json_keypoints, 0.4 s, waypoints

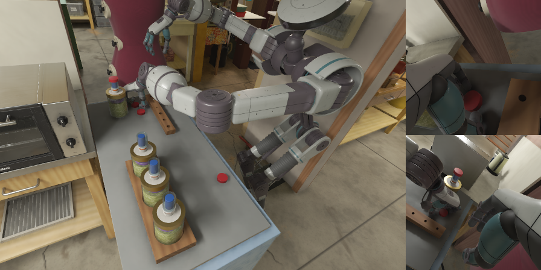R 658 -381 258, 1 -1 -100, 96 26 1, 47, tips 22 24 153, 34 91 155, 9 92 155. L 805 -245 15, 0 -1 -100, -83 56 -1, 32, tips 23 -22 136, 24 -95 138, 8 -54 93. Camera 783 772 673, -27 -71 -64, -96 27 11
{"right": {"points": [656.6, -380.0, 378.5, 625.1, -389.8, 258.3, 690.0, -372.1, 258.7], "thumb": [21.5, 24.0, 152.8], "index": [33.8, 91.3, 154.5], "middle": [8.5, 91.9, 154.6]}, "left": {"points": [804.7, -244.5, 134.9, 783.5, -231.0, 14.8, 826.5, -259.9, 15.1], "thumb": [23.5, -22.3, 136.4], "index": [23.8, -94.6, 137.7], "middle": [8.4, -54.3, 93.1]}}

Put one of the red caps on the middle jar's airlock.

{"right": {"points": [658.5, -380.8, 376.7, 626.7, -390.5, 256.6, 691.7, -372.8, 256.8], "thumb": [21.5, 24.1, 152.8]}, "left": {"points": [805.8, -244.7, 128.4, 785.2, -231.5, 8.4, 825.9, -259.0, 8.4], "thumb": [24.5, -25.0, 133.8], "index": [24.8, -90.9, 135.6], "middle": [8.2, -54.3, 93.6]}}
